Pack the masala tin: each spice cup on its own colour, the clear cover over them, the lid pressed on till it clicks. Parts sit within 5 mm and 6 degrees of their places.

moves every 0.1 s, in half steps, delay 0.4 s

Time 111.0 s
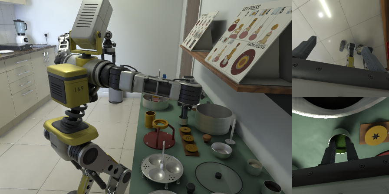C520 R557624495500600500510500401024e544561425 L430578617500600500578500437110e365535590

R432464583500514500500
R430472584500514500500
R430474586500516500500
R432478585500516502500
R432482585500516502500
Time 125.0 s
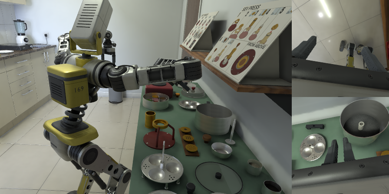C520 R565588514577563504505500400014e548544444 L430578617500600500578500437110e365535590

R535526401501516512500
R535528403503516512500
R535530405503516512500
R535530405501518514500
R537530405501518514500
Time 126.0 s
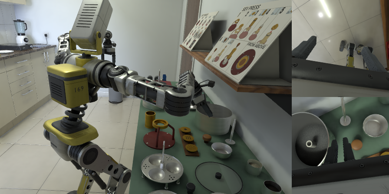C520 R584603461558580486477500403014e528562401 L430578617500600500578500437110e365535590

R545524408505516512500e489508493
R545522410505514510500e496508498
R545520410505514510500
R545518410503512508500
R546516416502510506500
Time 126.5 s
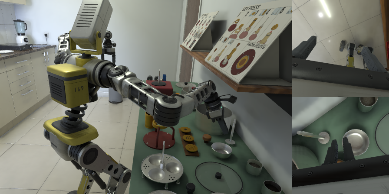C520 R595612436546587481462500407014e520567394 L430578617500600500578500437110e365535590

R540514423502510506500
R530510444e517498513
R519506464500504502500
R509502485
hold
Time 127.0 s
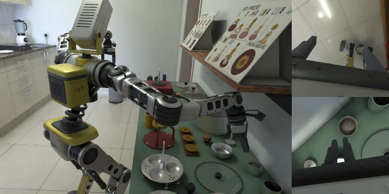C520 R607617412536591480452500412014e521566395 L430578617500600500578500437110e365535590

R500500500
hold
hold
R498506502
R496516504
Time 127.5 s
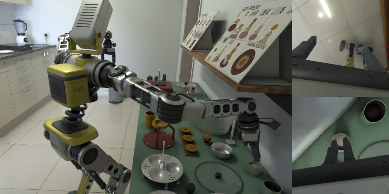C520 R612619404533592480449500414014e524565397 L430578617500600500578500437110e365535590

R496526502
R498534500
R500530500
R500520500
hold
R500502500500500500514
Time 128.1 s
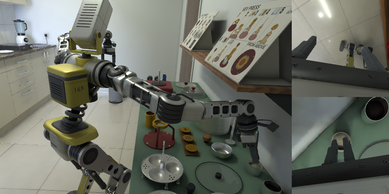C520 R611622404533592479449500414014e524565397 L430578617500600500578500437110e365535590

hold
R500498502
hold
hold
hold
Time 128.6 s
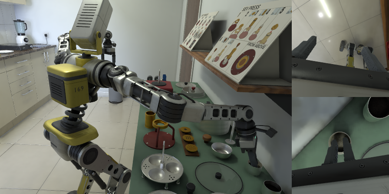C520 R611626404533592479448500414021e524565397 L430578617500600500578500437110e365535590

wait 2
R500486500
R498470502500498500500
R489458513500494500500
R478454530500490500500e483512487
R462460553500486500500e477516484
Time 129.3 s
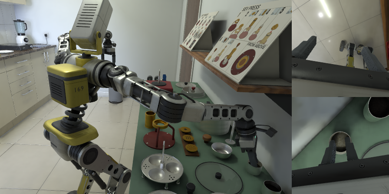C520 R611626404533592479448500414023e524565397 L430578617500600500578500437110e365535590

R451466574500484500500e475516484
R442476585500480500500
R441484589500478500500
R439492591500476502500
R439494593500476502500e496502496
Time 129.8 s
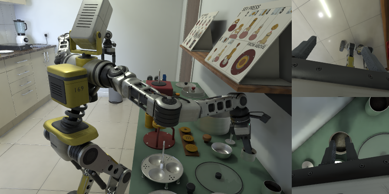C520 R605615413535592482456500410023e520567394 L430578617500600500578500437110e365535590

R439496593502474502500e502502502
R441496593502472502500e509502507
R441496595500470500500
R441496597500470500500
R441498595500470502500
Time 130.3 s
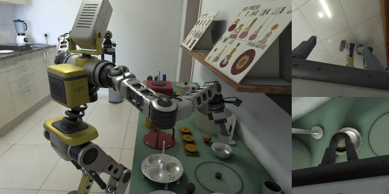C520 R589611437538592490476500403023e517568392 L430578617500600500578500437110e365535590

R441496595500470502500
R441494595500470500500e538486531
R443494597502470500500
R445492594502468500500
R443492595500468502500
